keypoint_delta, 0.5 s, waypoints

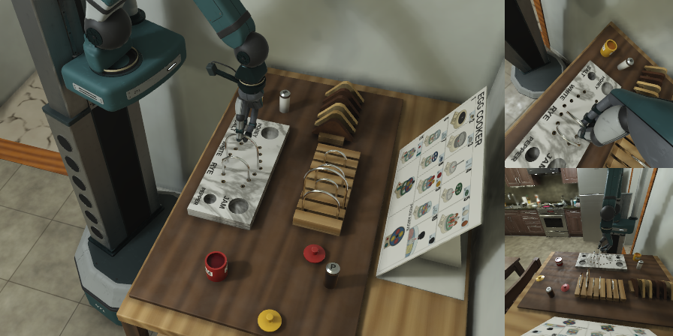R -31 920 960, -23 80 -56, 31 60 73, 0, tips 15 38 124, 21 53 126, 4 53 125. Base. Camera 1066, 0 73 68, 100 0 0

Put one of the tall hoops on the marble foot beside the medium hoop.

R496500496500500500500500500t500501500i500500500m500499501 B500500500
